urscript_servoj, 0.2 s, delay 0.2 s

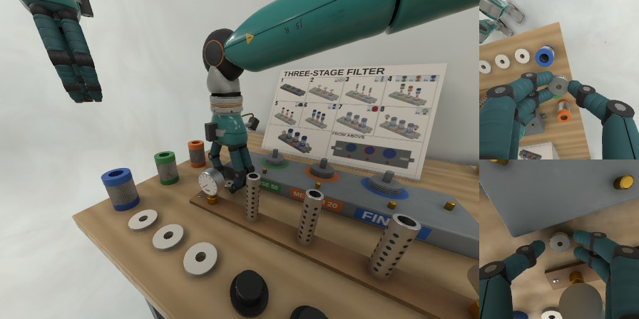R joints 96 22 -86 68 -87 76 21, 507 25 23, 0 1 -100, -72 -69 -1, 34, tips 0 -26 145, 12 25 146, -12 26 147. L joints 105 71 -84 96 -73 88 88, 480 249 207, 0 -1 -100, 75 66 -1, 16, tips 0 18 145, 12 -15 146, -12 -14 146. Torso joints 479. Base. Head 0 25. Camera 200 0 216, 91 0 -42, 0 -100 0
servoj([1.6712, 0.3913, -1.5096, 1.1901, -1.5148, 1.3279, 0.3689]) # right
rq_move(186) # right
set_thumb([0.000, -0.026, 0.145]) # right
set_index([0.012, 0.025, 0.146]) # right
set_middle([-0.012, 0.026, 0.147]) # right
servoj([1.8401, 1.2370, -1.4705, 1.6787, -1.2660, 1.5337, 1.5373]) # left
rq_move(223) # left
set_thumb([0.000, 0.018, 0.145]) # left
set_index([0.012, -0.015, 0.146]) # left
set_middle([-0.012, -0.014, 0.146]) # left
set_torso([0.479])
set_base([0.000, 0.000, 0.0000])
set_head([-0.0004, 0.4380])

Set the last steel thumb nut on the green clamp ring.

servoj([1.6637, 0.3869, -1.5139, 1.1852, -1.5204, 1.3195, 0.3684]) # right
rq_move(182) # right
set_thumb([0.000, -0.027, 0.145]) # right
set_index([0.012, 0.026, 0.146]) # right
rq_move(253) # left
set_thumb([0.000, 0.011, 0.143]) # left
set_index([0.012, -0.008, 0.143]) # left
set_middle([-0.012, -0.009, 0.144]) # left
set_head([0.0016, 0.4372])
